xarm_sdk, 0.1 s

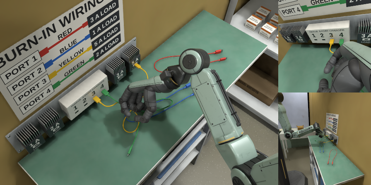R 363 -353 108, 45 59 -66, 57 -77 -29, 6, tips 22 38 129, 24 75 131, 8 52 90, -13 49 80. Base. Camera 443 101 928, -12 -55 -82, -98 21 0
arm.set_servo_cartesian([363.0, -352.5, 107.8, -156.1, -43.4, 19.9])
arm.set_gripper_position(46)
arm.move_thumb(22.4, 38.1, 128.9)
arm.move_index(23.9, 74.7, 130.8)
arm.move_middle(8.1, 52.2, 89.6)
arm.move_ring(-13.4, 48.7, 79.7)
base.move(0.0, 0.0, 0.0)

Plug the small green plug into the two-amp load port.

arm.set_servo_cartesian([362.5, -346.4, 98.5, -164.2, -40.6, 30.9])
arm.set_gripper_position(48)
arm.move_thumb(22.4, 38.2, 128.9)
arm.move_index(23.6, 74.0, 130.7)
arm.move_middle(8.1, 52.3, 89.8)
arm.move_ring(-13.4, 48.7, 80.3)
base.move(0.1, 0.0, 0.0)
